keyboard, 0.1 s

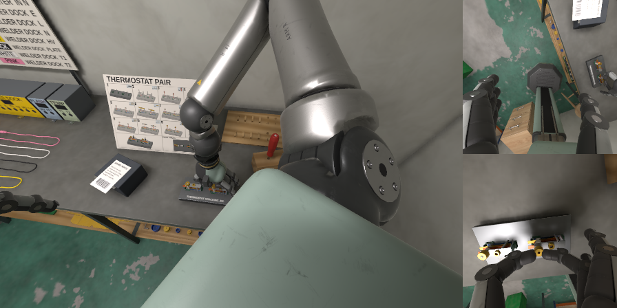R -58 578 307, 3 100 0, 98 -3 -18, 8, tips 0 -15 129, 23 78 144, 0 11 131, -23 78 145. L -334 277 55, 0 100 0, 62 0 79, 126, tips 0 76 145, 23 -74 147, 0 -74 147, -23 -74 147. Base. Head -52 52. Camera 638, 0 79 61, 100 0 0

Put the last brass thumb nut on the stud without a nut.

R> a1 f3 x8
